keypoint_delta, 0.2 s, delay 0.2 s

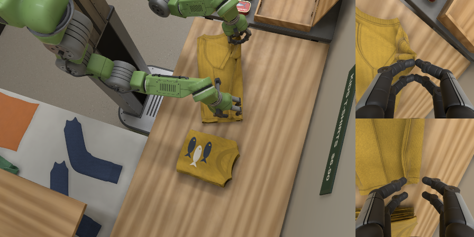R 17 1171 393, 37 93 0, 93 -37 1, 31, tips 19 -24 147, 18 23 147, -18 24 147, -18 -24 146. L 70 1128 692, 23 97 4, 95 -24 18, 0, tips 18 7 144, 18 -7 143, -18 -5 143, -18 4 143. Base. Camera 2052, -16 94 30, 99 17 0

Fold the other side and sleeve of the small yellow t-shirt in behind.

R500500500504499500496502500t500500500i500500500m500500500r500500500 L501502500501499501501499501t500475484i500534476m500532477r500469477 B500500500
